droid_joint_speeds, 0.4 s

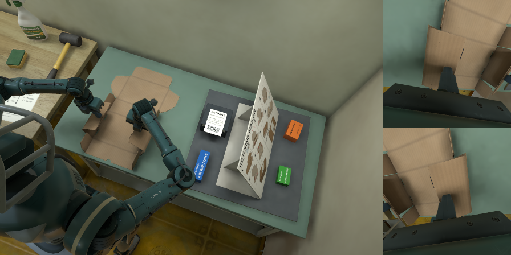R joints 65 23 -71 93 74 -91 54, 458 -36 121, -4 18 -98, 18 -97 -18, 0. L joints 64 49 -73 113 76 -83 72, 419 161 120, 4 -18 -98, 19 -97 18, 0. Torso joints 435. Base. Camera 82 -461 1262, 40 18 -90, 51 -86 5

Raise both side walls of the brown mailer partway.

[0.13, 0.24, 0.00, 0.09, 0.00, -0.25, -0.12, 1.00, 0.10, 0.30, 0.04, 0.11, 0.09, -0.29, -0.16, 1.00, 0.000, 0.000, 0.000, 0.000]
